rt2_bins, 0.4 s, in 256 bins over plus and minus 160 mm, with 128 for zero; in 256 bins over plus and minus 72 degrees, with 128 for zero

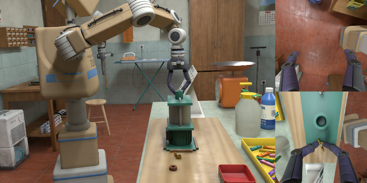R 462 -228 234, 0 0 -100, -96 29 0, 11, tips 0 -14 145, 0 13 146. L 166 714 231, 0 0 -100, 0 -100 0, 126, tips 0 75 146, 0 -74 147. Base. Camera 117 -1365 470, 14 97 -19, 99 -15 -5

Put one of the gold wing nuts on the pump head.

0 128 128 137 128 128 128 212 128 118 130 128 140 131 128 128 128 128 128 128 0 128 128 128 128 128 128 128 128 128
